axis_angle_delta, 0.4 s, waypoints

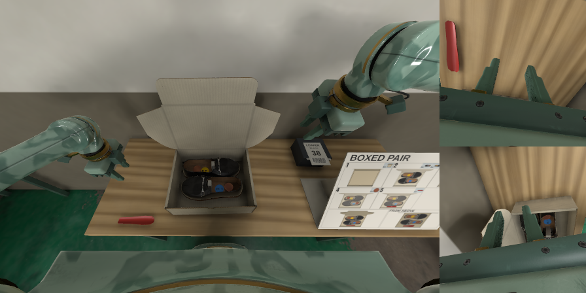R 414 -239 1083, 24 5 -97, -97 -1 -24, 30. L 382 350 899, 1 0 -100, 100 2 1, 42. Base. Head 0 53. Camera 142 -1 1376, 59 0 -81, 0 -100 0

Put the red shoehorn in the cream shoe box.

right position: -0.4 0.0 0.2; rotation: -0.10 -0.99 -0.05 0.3
left position: -0.4 0.0 0.2; rotation: -0.67 -0.69 0.29 0.6
base: -8.8 0.1 0.7
